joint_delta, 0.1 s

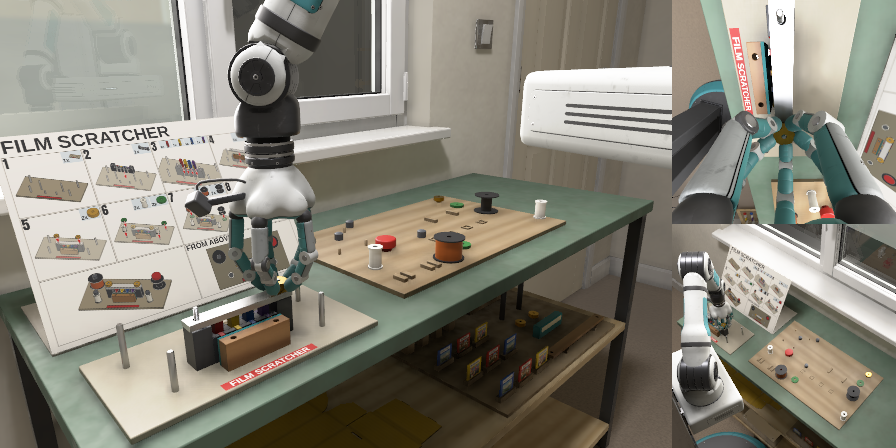R joints -62 45 103 1 32 98, 308 463 845, -1 0 -100, 80 -61 0, 21, tips 0 -18 147, 17 -7 146, 13 13 146, -9 16 146, -18 -4 146. Torso joints 734. Base. Camera -280 626 1103, 88 -37 -29, -39 -92 -2

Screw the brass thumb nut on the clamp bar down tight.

R501500499500502509485t500515492i485511491m481488488r509481488l521499489 B500500500
